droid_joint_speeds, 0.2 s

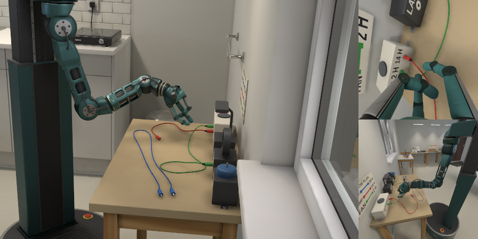R joints -73 10 106 -58 -54 -129, 364 430 845, 59 33 -74, -65 -35 -67, 30, tips 0 29 107, 18 10 152, -17 10 153. Torso joints 581. Base. Camera 1716 -824 1487, -71 62 -33, 65 76 5

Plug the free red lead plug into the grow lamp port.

[-0.55, -0.12, 0.12, -0.81, -1.05, 0.53, 0.80, 0.000, 0.000, 0.000, 0.000, 0.000, 0.000, 0.000, 0.000, 0.000, 0.000, 0.000, 0.000, 0.00]
